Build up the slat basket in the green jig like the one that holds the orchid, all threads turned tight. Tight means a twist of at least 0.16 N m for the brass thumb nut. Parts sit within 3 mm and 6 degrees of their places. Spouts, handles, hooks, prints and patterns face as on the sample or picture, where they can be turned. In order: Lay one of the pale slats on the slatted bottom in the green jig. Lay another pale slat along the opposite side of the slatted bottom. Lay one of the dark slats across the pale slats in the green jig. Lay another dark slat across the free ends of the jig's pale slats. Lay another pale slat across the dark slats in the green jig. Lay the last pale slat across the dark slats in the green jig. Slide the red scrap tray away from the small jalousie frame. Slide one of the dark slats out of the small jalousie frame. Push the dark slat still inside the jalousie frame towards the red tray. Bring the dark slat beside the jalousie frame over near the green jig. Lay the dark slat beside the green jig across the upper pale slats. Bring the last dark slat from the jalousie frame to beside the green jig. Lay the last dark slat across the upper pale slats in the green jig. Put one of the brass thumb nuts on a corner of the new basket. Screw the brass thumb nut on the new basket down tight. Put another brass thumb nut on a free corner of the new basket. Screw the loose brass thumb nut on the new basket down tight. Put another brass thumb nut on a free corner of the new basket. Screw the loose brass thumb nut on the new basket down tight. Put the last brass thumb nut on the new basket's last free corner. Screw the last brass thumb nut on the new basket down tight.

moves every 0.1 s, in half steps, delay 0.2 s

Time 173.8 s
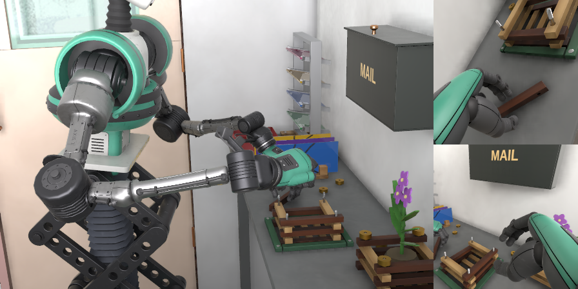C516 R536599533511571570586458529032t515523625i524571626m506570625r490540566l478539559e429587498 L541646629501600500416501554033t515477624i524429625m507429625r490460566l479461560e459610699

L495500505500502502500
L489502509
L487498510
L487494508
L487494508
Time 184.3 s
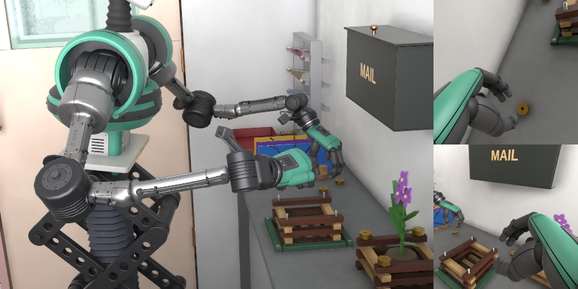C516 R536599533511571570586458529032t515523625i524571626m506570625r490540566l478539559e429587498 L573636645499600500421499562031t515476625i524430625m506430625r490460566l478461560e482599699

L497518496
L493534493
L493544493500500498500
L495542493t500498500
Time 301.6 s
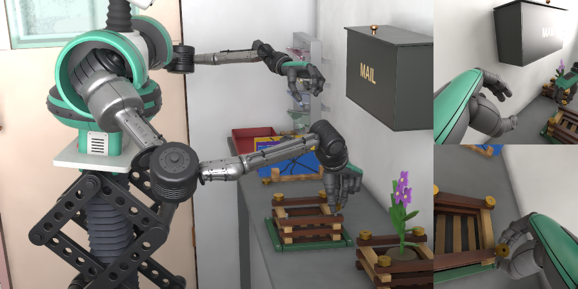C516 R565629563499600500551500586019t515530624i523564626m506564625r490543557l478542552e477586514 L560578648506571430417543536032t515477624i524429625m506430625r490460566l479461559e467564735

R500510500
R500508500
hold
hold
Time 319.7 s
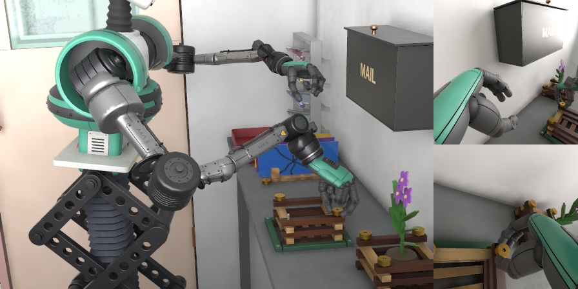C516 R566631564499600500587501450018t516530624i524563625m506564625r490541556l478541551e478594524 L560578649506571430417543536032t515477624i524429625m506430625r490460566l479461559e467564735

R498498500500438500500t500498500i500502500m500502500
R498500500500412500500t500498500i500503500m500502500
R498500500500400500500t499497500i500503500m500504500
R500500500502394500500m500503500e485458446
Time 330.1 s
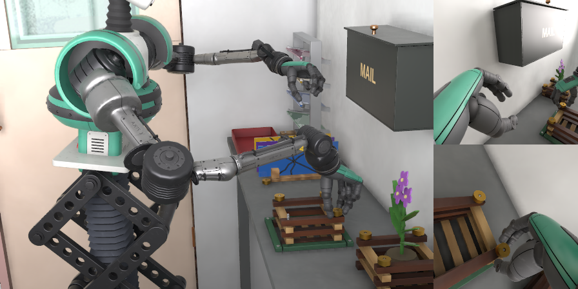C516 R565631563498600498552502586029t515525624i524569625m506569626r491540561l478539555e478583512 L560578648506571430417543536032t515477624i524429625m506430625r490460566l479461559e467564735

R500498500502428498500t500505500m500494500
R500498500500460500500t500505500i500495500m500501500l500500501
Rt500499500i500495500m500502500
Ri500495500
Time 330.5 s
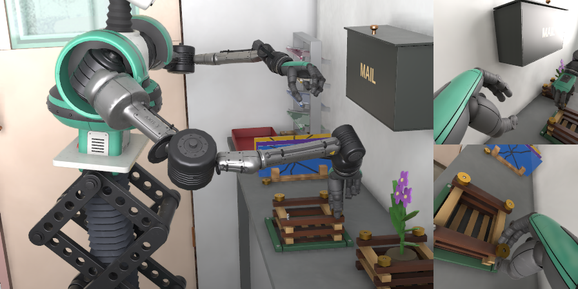C516 R566631563499600500505500600020t515529625i524564625m506564626r490540566l479539560e488580521 L560578648506571430417543536032t515477624i524429625m506430625r490460566l479461559e467564735

R498500500500500500500t500505498i499499499m500496499r500500499
Rt500510498i499497499m500494499r500500497l500501498
R500500498500510500500t500507499i499499499m500495499l501500497
R500500498500538500500i499497499r500500497l501500497
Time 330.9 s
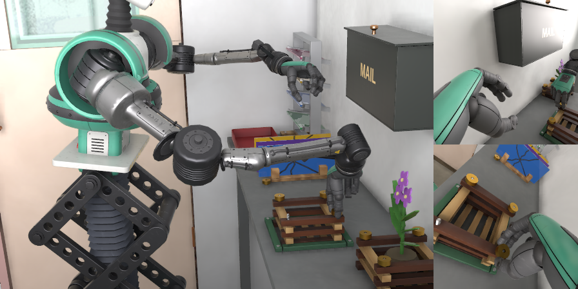C516 R565631563499600500502501600019t515529624i524563625m506564625r490540565l479539559e488580521 L560578648506571430417543536032t515477624i524429625m506430625r490460566l479461559e467564735

R500500498500568500500t500507499m500496499r500500497l501500498
R500500498500588500500t500508498i499496499r500500497l500500498e441512446
R500500498500600500500t501509497i499495498m500494498r500500497l500500498
R500500500500602500500t501510497i499494498r500500497l500501498
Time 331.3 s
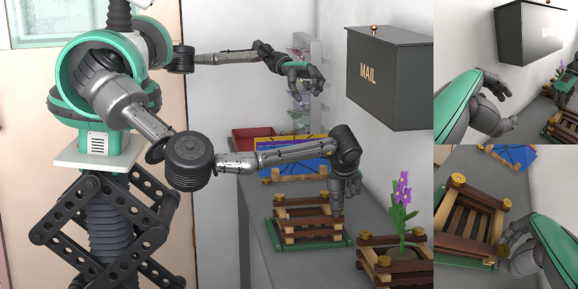C516 R565631563499600499535501594018t515530625i524563625m506565626r490540562l479539556e480582514 L560578649506571430417543536032t515477624i524429625m506430625r490460566l479461559e467564735

R500500500500602498500m500493497l501501498
R500500500498602498500t500510497r500501497l501501498
R500500500500604500500l500501498
R500500500500606500500
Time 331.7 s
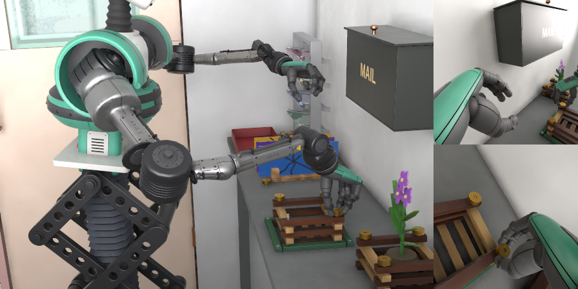C516 R565631563499600500589501545018t516531624i524563625m507564625r490540559l479540554e472585509 L560578649506571430417543536032t515477624i524429625m506430625r490460566l479461559e467564735

R500500498500604500500
R500500498498594500500r500501499l500501499
R500498500498578500500t500507498i500496499m499495498
R498498500498548500500t500502500i500499500m500499500l501500500
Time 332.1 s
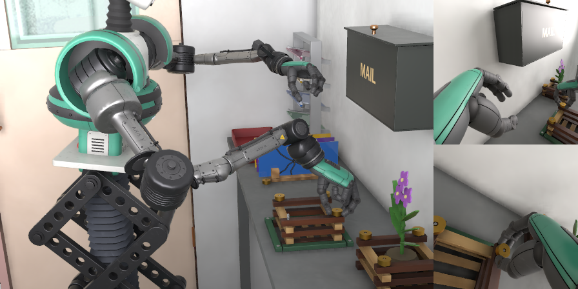C516 R565631564499600501596501473018t516531624i524563625m507564625r490541557l478541552e475592519 L560578648506571430417543536032t515477624i524429625m506430625r490460566l479461559e467564735

R498498500500512500500t500499500i500501500m500501500r500499501l500499501
R500498500500468500500t500499500i499502500m500502500
R500500500500432500500t500498500i500502500m500502500
R498500500500408500500t499498500i500503500m500503500e472468436
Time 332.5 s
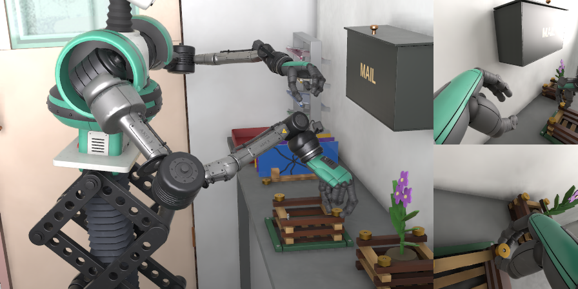C516 R566631564499600500589500454021t516529624i524564625m507565625r490540557l478541552e477593522 L560578648506571430417543536032t515477624i524429625m506430625r490460566l479461559e467564735

R498500498500398500500t499497500i500503500m500503500
R500498500502394500500
R500498500502394500500r500500501
R500498500502394498500r500500502l501500502
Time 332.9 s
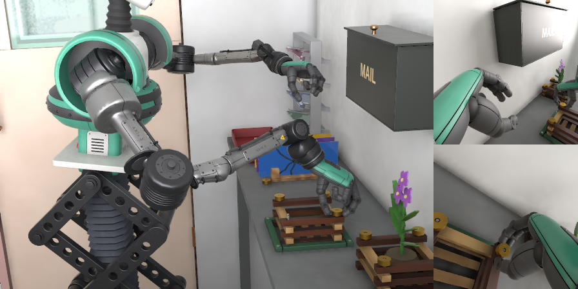C516 R565631563498600499599502513026t516527624i524567625m507568625r490540558l478541552e472586510 L560578648506571430417543536032t515477624i524429625m506430625r490460566l479461559e467564735

R502498500502396498500i500501500l501498503
R502498498504396499500r500500502
R502496500504398501500t499503500i500497500r500500507l500499506
R502496500502406500500t499505500i500495500
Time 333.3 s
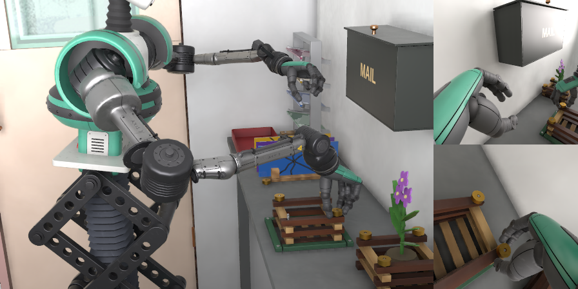C516 R565631563499600498563502578028t516526624i524568625m507569625r490540560l479540554e478582511 L560578648506571430417543536032t515477624i524429625m506430625r490460566l479461559e467564735

R500496500502422500500t500505500
R500498500502454498500t500505500i500495500
R500498500500482498500t500501500i500499500m500499500
Rt500505498i500498499m500497499r500500499l501500499
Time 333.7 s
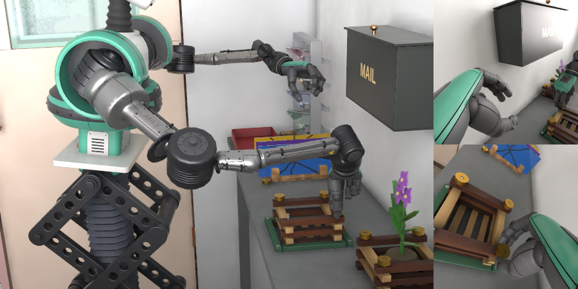C516 R565631563499600500504500600022t515529625i524564626m507569625r490540566l478539560e488579520 L560578649506571430417543536032t515477624i524429625m506430625r490460566l479461559e467564735

Rt500509497i499496498m500495498r500500497l501500497
Rt500510497
Ri499495499m500496499r500500497
R500498502i499495499r500500497l501500497
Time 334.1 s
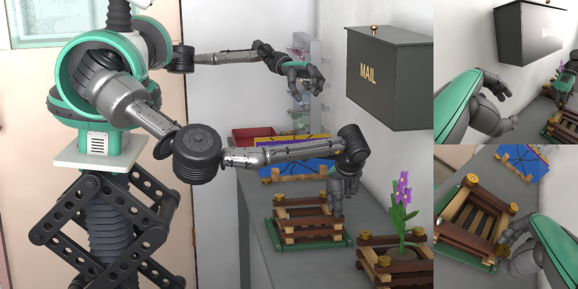C516 R565631563499600500502500600019t515531624i524564625m507567624r490540564l479539558e488579521 L560578648506571430417543536032t515477624i524429625m506430625r490460566l479461559e467564735

R500498502
Rt501506499i500496499m500498500r500500497
Rr500500497l500500498
Rt501507498l500500498
Ri499497499r499501498
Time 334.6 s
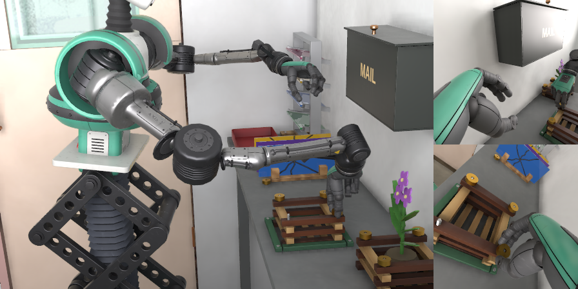C516 R565631563499600499502501600019t515531624i524563625m507566625r491540560l479539554e488579521 L560578648506571430417543536032t515477624i524429625m506430625r490460566l479461559e467564735

R500498502500516500500
R500500502500546500500l500501499
R500500500500576500500
R498498500500594500500r500501499
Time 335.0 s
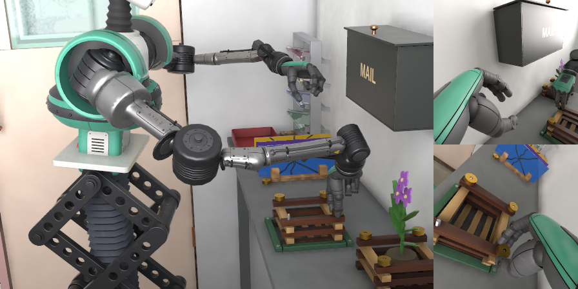C516 R566631563499600499511501599019t515530624i524563625m507566625r490540558l479539553e485580518 L560578648506571430417543536032t515477624i524429625m506430625r490460566l479461559e467564735

R498498500500600500500
R500500502500602500500t501508498i499495499m499497499r500501499l500501499e455518476
R500500502500602500500t501510497m499496498r500501499
R500500502500604500500
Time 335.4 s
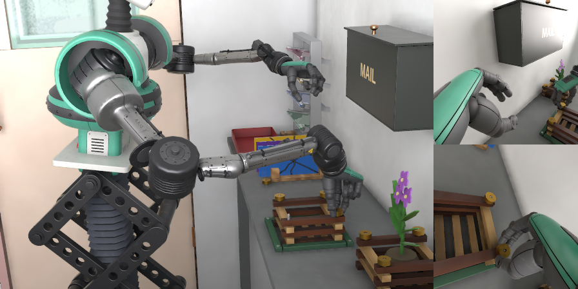C516 R565631563499600499571502571019t515531624i524563625m507566625r490541557l479540552e474583509 L560578648506571430417543536032t515477624i524429625m506430625r490460566l479461559e467564735

R500500502500606500500i499494498r500501499
R502498500500606500500t502510498m500496499r500501499
R502498500500602500500
R500498500498592500500
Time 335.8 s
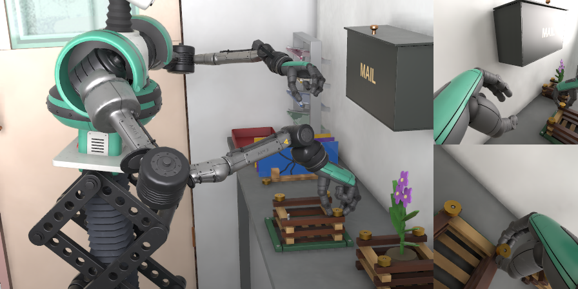C516 R565631564499600500600501503018t514531624i524563625m506566624r490542556l478541551e473590514 L560578648506571430417543536032t515477624i524429625m506430625r490460566l479461559e467564735

R500500500498568502500t501506498i500497499m500498499
R498498500498538502500t500500499i500499500m500500499
R498498498498500502500t500499500i500501500m500501500
R498500498498458502500t500498500i500502500m500502500
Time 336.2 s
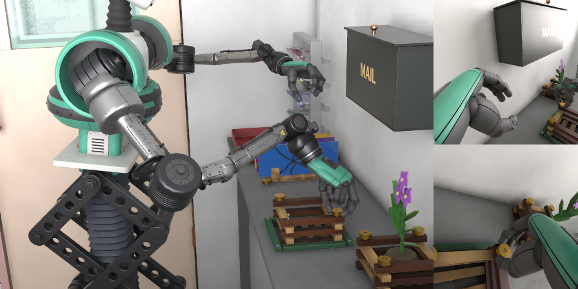C516 R566631564500600500586500448018t515531624i524563625m506566625r490543556l478541551e477594525 L560578648506571430417543536032t515477624i524429625m506430625r490460566l479461559e467564735

R498500498500424502500t500498500i500502500m500502500
R498500500500404500500t500498500i500502500m500502500
R498500500502396500500m499500500
R500500498502394500500m500498500
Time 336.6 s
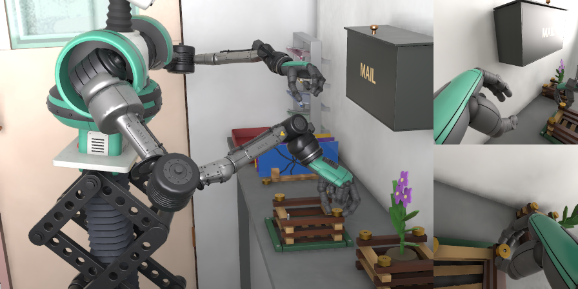C516 R566631564499600499598501482023t515528624i524565625m506568625r490543556l478541551e473591516 L560578648506571430417543536032t515477624i524429625m506430625r490460566l479461559e467564735

R500498498502396500500t500498500i500502500m500499500r500499504l500499501
R500498498502398500500t500498500i500502500l501498505
R500498498502398500500t500498500i500502500m501501501r500497504
R502500500502396500500r500499505l500499503
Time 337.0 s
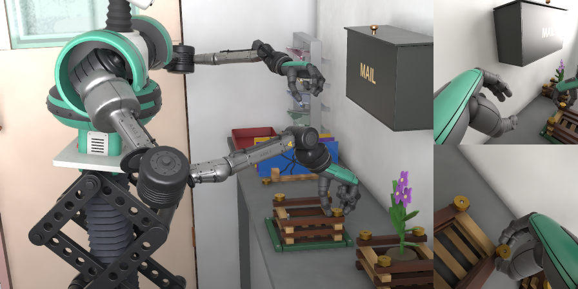C516 R565631564499600498584502554025t515527624i524567625m506567624r490542558l478541552e474584510 L560578648506571430417543536032t515477624i524429625m506430625r490460566l479461559e467564735

R502498500502398500500t500504500i500496500m500497500r500499506l500500505
R500498500502410500500m500495500
R500498500502430500500t500504500i500496500m500495500
R500498500502462500500t500499500i500495500m500496500
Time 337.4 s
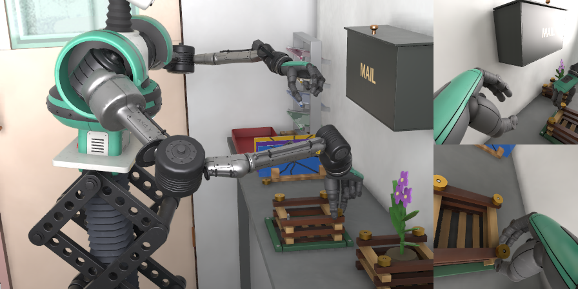C516 R566631563499600499519501598023t515528624i524565625m506566625r490540565l478539559e485581518 L560578648506571430417543536032t515477624i524429625m506430625r490460566l479461559e467564735

hold
Ri500495500m500500499
Rt500504499i499500499m500499499
Rt500508499i499498499m500497499r500500499l500500498
